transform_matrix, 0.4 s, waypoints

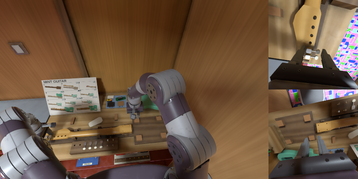R 434 -52 201, 0 0 -100, 0 100 0, 30. L 410 533 66, 0 0 -100, -100 -1 0, 57. Base. Camera 25 -6 841, 71 -8 -70, -10 -99 0
right matrix: -1.000 -0.001 0.005 0.434 -0.001 1.000 -0.002 -0.052 -0.005 -0.002 -1.000 0.201; gripper: 0.030
left matrix: 0.006 -1.000 0.003 0.410 -1.000 -0.006 -0.001 0.533 0.001 -0.003 -1.000 0.066; gripper: 0.057
base: 0.000 0.000 0.000

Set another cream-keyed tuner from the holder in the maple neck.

right matrix: -1.000 -0.001 0.005 0.434 -0.001 1.000 -0.001 -0.053 -0.005 -0.001 -1.000 0.201
left matrix: 0.006 -1.000 0.003 0.400 -1.000 -0.006 -0.001 0.494 0.001 -0.003 -1.000 0.093
